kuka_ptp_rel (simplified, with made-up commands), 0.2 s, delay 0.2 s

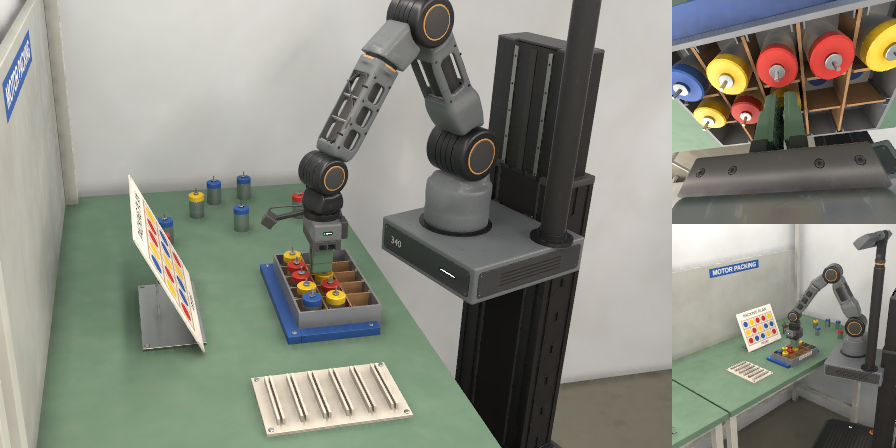R joints -3 21 126 0 33 22, 418 20 79, 0 0 -100, -32 -95 0, 6. Torso joints 487. Base. Camera 1177 1202 770, -51 -76 -40, -84 54 3

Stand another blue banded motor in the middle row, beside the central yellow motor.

GRIP(17.5)
